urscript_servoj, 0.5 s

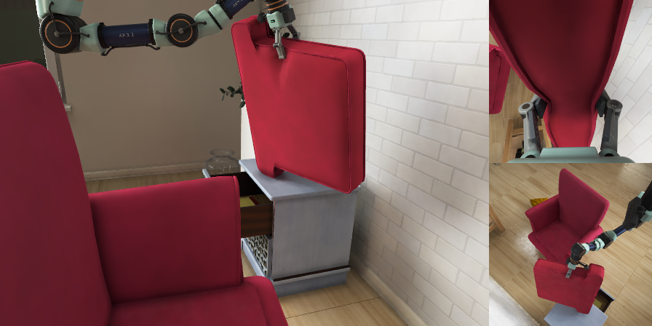R joints 14 86 42 8 -107 58, 685 -143 1023, 37 4 -93, 86 36 36, 65. Torso joints 25. Base. Camera 179 -1278 1071, 28 90 -34, 96 -29 1
servoj([0.2475, 1.5087, 0.7282, 0.1323, -1.8693, 1.0077])
rq_move(83)
set_torso([0.025])
set_base([0.000, 0.000, 0.0000])

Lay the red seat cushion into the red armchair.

servoj([0.2639, 1.5782, 0.6715, 0.1549, -1.8661, 1.0007])
rq_move(105)
set_base([0.000, 0.000, 0.0001])
